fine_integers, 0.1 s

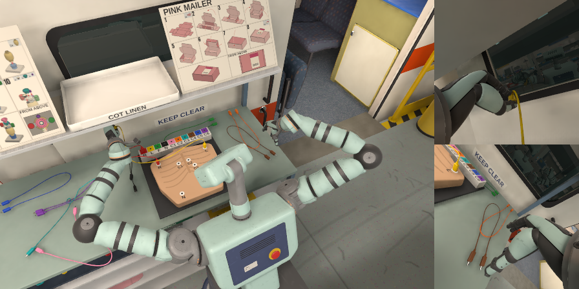R 439 -315 141, 0 0 -100, 100 0 0, 81, tips 13 -10 103, 18 89 104, 3 90 105. L 742 298 210, 78 -22 -58, -62 -36 -70, 2, tips 12 -27 104, 14 -46 105, 6 -38 53. Base. Camera -226 263 1096, 58 -27 -76, -44 -90 -2
43883,-31533,14051,-22213,-22197,-12,8060,1261,-1035,10330,1783,8898,10428,339,8962,10529,74193,29800,21014,-20143,15304,-12049,227,1187,-2714,10389,1382,-4641,10525,570,-3762,5305,0,0,0

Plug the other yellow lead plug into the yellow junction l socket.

43918,-31535,14061,-22213,-22195,-37,8060,1258,-1031,10331,1784,8896,10429,337,8961,10529,75386,25847,23968,-18412,16901,-14390,12,1691,-4914,9589,1768,-2525,9461,570,-3760,5290,12,-1,0
